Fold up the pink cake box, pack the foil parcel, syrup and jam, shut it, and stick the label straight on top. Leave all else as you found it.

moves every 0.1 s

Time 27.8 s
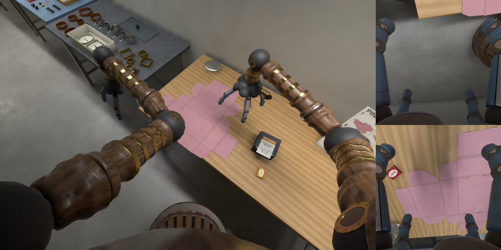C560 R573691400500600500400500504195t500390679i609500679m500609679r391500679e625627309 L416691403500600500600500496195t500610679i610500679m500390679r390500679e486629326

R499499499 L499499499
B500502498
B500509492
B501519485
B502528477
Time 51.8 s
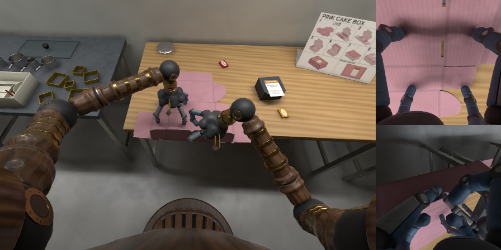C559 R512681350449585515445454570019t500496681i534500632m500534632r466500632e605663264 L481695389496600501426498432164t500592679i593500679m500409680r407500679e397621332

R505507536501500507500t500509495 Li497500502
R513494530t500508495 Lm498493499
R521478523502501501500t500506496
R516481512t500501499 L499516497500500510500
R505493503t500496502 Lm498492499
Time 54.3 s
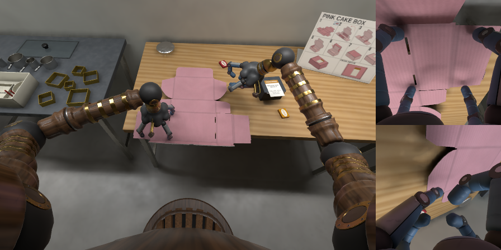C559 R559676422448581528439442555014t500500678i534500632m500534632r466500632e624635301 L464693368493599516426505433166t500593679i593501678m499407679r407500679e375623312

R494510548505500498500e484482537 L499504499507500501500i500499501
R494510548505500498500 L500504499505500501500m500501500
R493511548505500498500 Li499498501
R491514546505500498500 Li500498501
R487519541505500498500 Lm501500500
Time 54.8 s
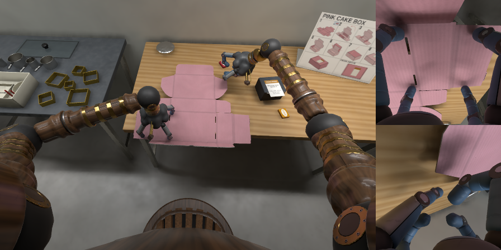C560 R555683449450580533437440549014t500500678i534500632m500534632r466500632e613625321 L464693368495598520426510434165t500593679i593501678m499407679r407500679e373624309

R480529526505500498500 Li500497501
R477535511505500497500
R484525501504500498500e487506503 Li499497502
R494509499e496502501 L500504500m501500501
hold
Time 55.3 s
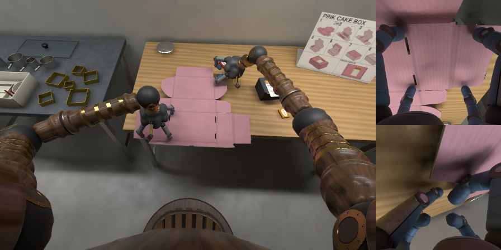C560 R548693455451579537435439545014t500500678i534500632m500534632r466500632e603624327 L464693368495598520425510434166t500593679i593500679m499407679r407500679e373624309

Lm502501501
hold
Li500497500
R493500499 Lm502501500
R481499500
R472499500
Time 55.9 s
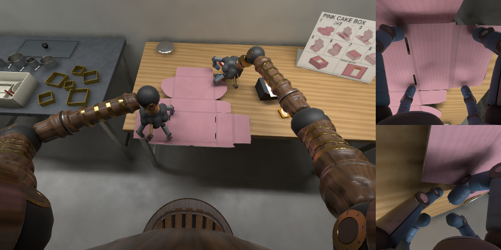C560 R546694455451579537435439545014t500500678i534500632m500534632r466500632e601625327 L463693368495598519426510434166t500593679i593501679m500407679r407500679e373624309

R470499500
R477500500 L500505501498499504500
R489499499 L500506502492498504500i499496501m501501500e514496518
R498499499 L501506503488499503500
L501506503488499500500i499497500
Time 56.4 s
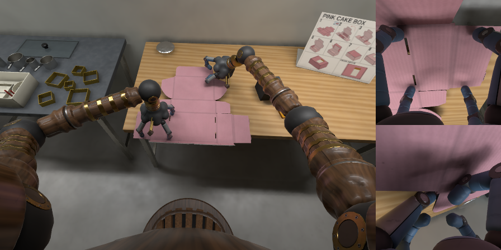C560 R535694455452579537435439545014t500500678i534500632m500534632r466500632e597625328 L463694368495600508426501433167t500593679i593500679m500406679r407500679e376622313

L500509501492499501500m501502500
L500512499497499506500i500498500m501502500
R501487497499500502500 L501513499500499508500
R501469495497498505500 L500514498i499499501m501503501
R501456492496497507500e514488503 L500514498501500507500m500503502
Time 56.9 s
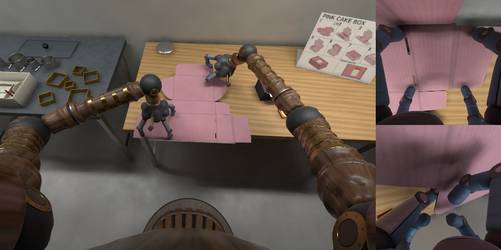C559 R535688454448578535437437546015t500500679i534500632m500534632r466500632e599624329 L464695369495600500426496433167t500592679i593499678m501406677r407500679e378623315

R501452489496497508500e516489501
R501452485496497508500e515492499 Li499499502m500503502
R500454480495497508500t500501500e515493499 Lm500503502
R500455477494496507500 Li498499502m500503502
R500457474494496506500
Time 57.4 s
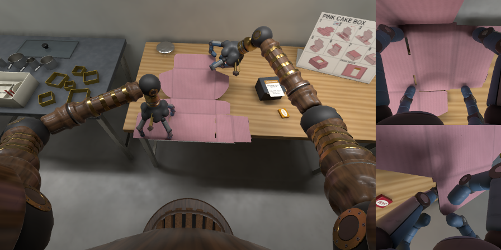C559 R535663445437573527443433548016t500498680i534500632m500534632r466500632e609621326 L464695369496600500426497433166t500592679i593500678m500407678r407500679e377623315

R499459470493496505500 Li498499502m500503502
R499462467493496505500t500501499
R499465465493496505500
R498468462493496504500t500502499e514499491 Li499499502m500502502
R498473463494497503500e513500491 L499513498500500504500
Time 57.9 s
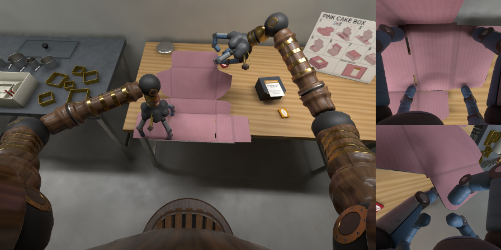C559 R534643426430570515446434553016t500499679i534500632m500534632r466500632e617621321 L464695369496600500426498433165t500593679i593500678m500408679r407500679e377623315

R498479467495497502500t500503499e510501492 L497512498500500497500i499499502
R497483469495497501500t500502499 L496510498499499491500i499499502
R497485469496498500500t500501499 L497508498499500486500i499500501m501500500
R498488469496498500500 L495506498498500479500t500501501i500501499m500498499
R497490469496498501500 L492502498497500471500
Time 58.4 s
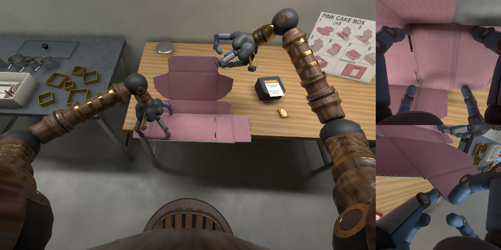C559 R533634411429569509446437556013t500501678i534500632m500534632r466500632e622624315 L462694369512599500426509433164t500593678i592499681m500409680r407500678e370626304

R497492471496498500500 L489500498497499466500
R497494472496497500500e506503492 L488500499498499464500i501500499
R497495474497498500500t500499500e506503492 L487500499498500463500t500503501r500503502
R498497474497498500500e504505491 L486500499499500462500r500505502
R498498469496498500500t500499501e503509487 L485501499499500462500t500506501r499506502
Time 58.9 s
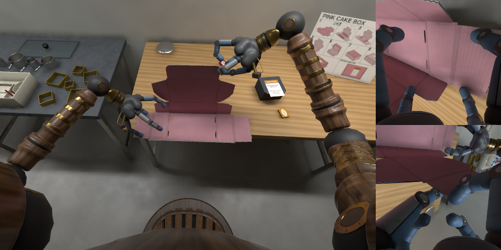C559 R533631394428570502444441558013t500501678i534500632m500534632r466500632e625628309 L456685370563578496442544431162t500588679i593500679m500407679r408495679e365636279

R498500460t500500501e504514481 L484502500499500463500t500507500r499507501
R498503452497498500500t500499501e504519474 L484503500500499465500t500508500r498508501
R498506448497498500500e501522471 L484504500501499466500t500509499
R497511447497498500500t500498501e498524467 L488505499501499473500t500510499r496510500
R497516449497498500500t500499500e494526465 Lt500510498r495510499
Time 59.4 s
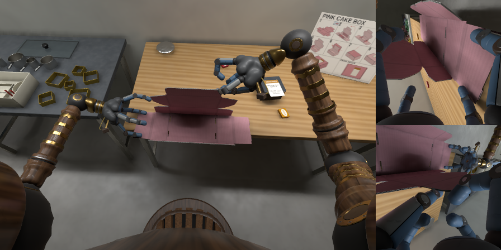C559 R531633368428570498443443559015t500500679i534500632m500534632r466500632e627639293 L447682370594534495473566430162t500589680i593500679m500407679r411494680e375647270

R498521450496498500500e491527463 Lt500511498r494511498
R498526452496498500500 Lr493512498
R498530455497498499500 Lt500512498r493513498
R499532458497498499500 L503506499r492514498
R499533463497498499500e479523458 Lt500512498r492514498
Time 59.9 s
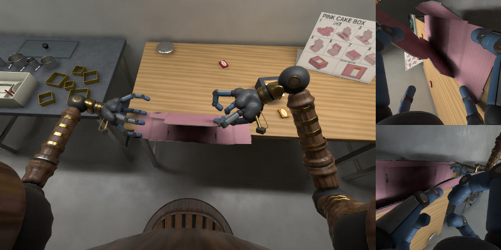C559 R530646345428570493442446561014t500500678i534500632m500534632r466500632e617656269 L447681370595531495474567430163t500590680i593500679m500407679r410497679e375647270

R499532470t500499501e493511462 L503506498501499498500t500513497r492514498
R499531475e512498467
R500523482e518493478 Lt500514497
R501510491e511496492 Lr492512497
R513500499t500498501e518490499 L502507499t500514498
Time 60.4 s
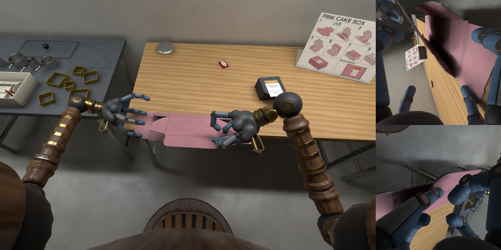C559 R530661331429570491441447561013t500501678i534500632m500534632r466500632e619658253 L447681370595531495475568431164t500591679i593500679m500407679r408500679e375648271

R531494502t500497501e525485497
R537493502 Lt500515498
R522496501t500497502 Lr491511498
Rt500500501 Lr491511498
Rt500501499 Lt500515497
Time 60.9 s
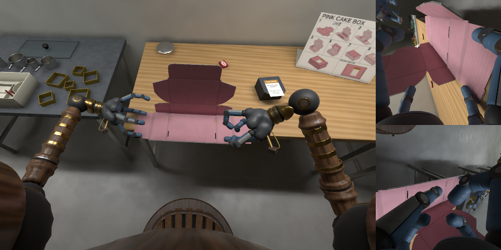C559 R541659332429570491440447561017t500498680i534500632m500534632r466500632e626653251 L447681370595531495474567431165t500592679i593500679m500407679r408501679e375647271

Rt500502499
Rt500501499 L502508498r490510498
Lt500516497
hold
R499500501 L502507498
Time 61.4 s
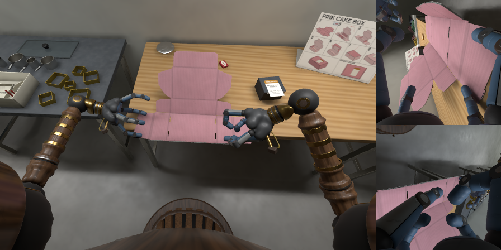C559 R541659332429570491440448561014t500500679i534500632m500534632r466500632e627653251 L447681370595531495475568431165t500591679i593500679m500407679r408501679e375648271

R491504514502503497500 L501498499500499499500
R481508531504507492500 L500486500500500500500t500519496i502500500m500498499r487510497
R475511540505509490500 L499482503505506507500t500521495i508500500m500492499r483507497
R474513541506509489500 L498484507511513515500t500511499i513500500m500487500r483499498
R476520538506509489500 L499490509513516519500t500499503i514500500m500486500r492492501e478466537
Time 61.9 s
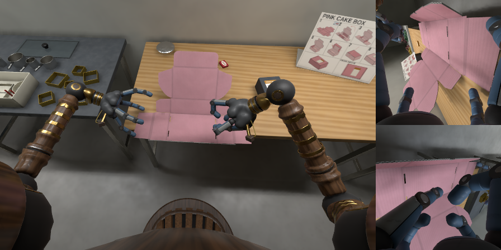C559 R531665350441581504440453565014t500500679i534500632m500534632r466500632e624652266 L447675372588546487455569443195t500615675i603500679m500396679r387508676e371642276

R478528533505509490500 L500496509514517520500t500496504i509500500m500491500r500491503e481465538
R480536526504508491500 L501500508514517520500t500496503r504493503e487468536
R482541520503507491500 L501503508514517520500t500498501e491470534
R484544516503506491500 L501506508514517520500e494472532
R485545514502506492500 L501509508514517520500e497474531
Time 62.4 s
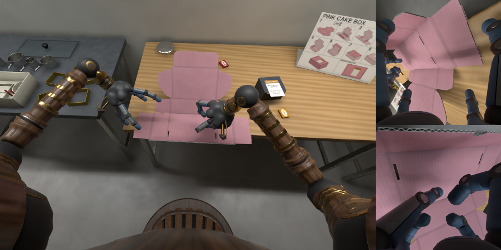C560 R521686363457589514441461570014t500500679i534500632m500534632r466500632e616654277 L446678377557579479418554481195t500610679i610500679m500390679r390500679e363624294

R490536509502504495500 L501511508514517520500e500476529
R497524503 L501513507514517520500e502477527
R500516500501501499500 L501515507514516521500
R500513498 L502517506514516521500
R499509499 L502518507514517520500
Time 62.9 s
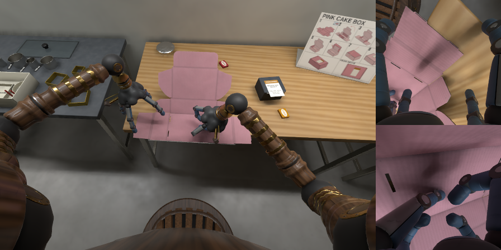C559 R519697365460590516441462571007t500507674i534500632m500534632r466500632e612656276 L444688382517598490404518521195t500610679i610500679m500390679r390500679e364612309

Rt500493504 L503519507514517520500
Rt500491506 L519514503510511514500
Rt500489506 L538507497
L534502490e517505514
Rt500489506 L517499484
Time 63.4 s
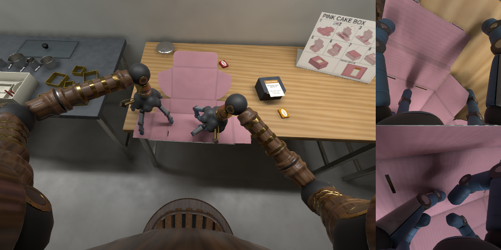C559 R519697365460590516442461571007t500508674i534500632m500534632r466500632e612657276 L455693381499600500406499535195t500610679i610500679m500390679r390500679e372611320

Rt500486508 L503498480501500499500
Rt500485508 L499500476501500499500
Rt500483509 L499502479501501500500r505498502
Rt500483509 L500502485501501500500
L500501485501501500500r506498502
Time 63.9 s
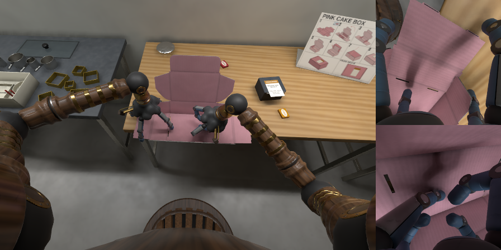C559 R519697366460590517442461571008t500506674i534500632m500534632r466500632e612657276 L456693372501600504406499534195t500610679i610500679m500390679r388501678e368613314

Rt500483509 L500499481501500500500r505497502
Rt500482510 L506498482502494500500
Rt500481510 L512498486502487500500r503498501
Rt500480511 L516498490501483499500
Rt500478511 L518499495500483499500
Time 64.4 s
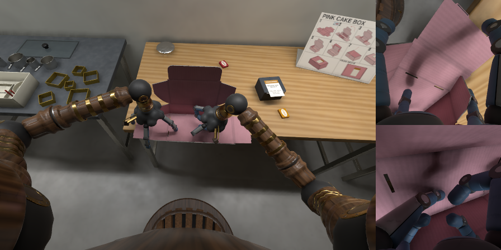C559 R519697366460590517442461571009t500506675i534500632m500534632r466500632e612657276 L461692365501600507401500514195t500609679i610500679m500390679r393499680e369618309

Rt500476512 L521501502499488500500r500499500
Rt500474512 L523503510498494500500
Rt500473512 L517512513496498502500r499499500
Rt500473512 L510523511495500505500
Rt500471513 L504520507497501504500r499500500e515500515
